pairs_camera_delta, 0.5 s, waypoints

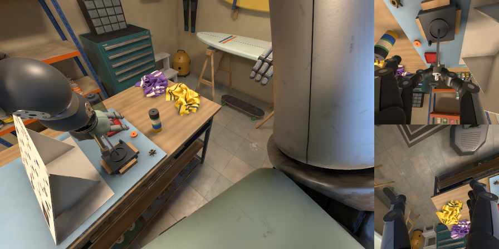R 288 -175 444, 0 67 75, -87 37 -33, 126, tips 0 -75 145, 23 74 147, 0 74 147, -23 74 147. L -295 25 462, -31 22 92, -82 43 -38, 12, tips 0 17 144, 23 -78 145, 0 -13 146, -23 -79 145. Base. Camera 578, 0 -66 -75

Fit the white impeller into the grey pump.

R: position x=+0 y=+0 z=+0 | L: position x=-1 y=+58 z=+66 rotation rx=+0.0 ry=+0.0 rz=+0.1 grip=-12 thumb thumb_x=+0 thumb_y=-8 thumb_z=-3 index index_x=+0 index_y=+0 index_z=+0 middle middle_x=+0 middle_y=+11 middle_z=-5 ring ring_x=+0 ring_y=+0 ring_z=+0 | base forward=+0 left=+0 turn_left=+0.0
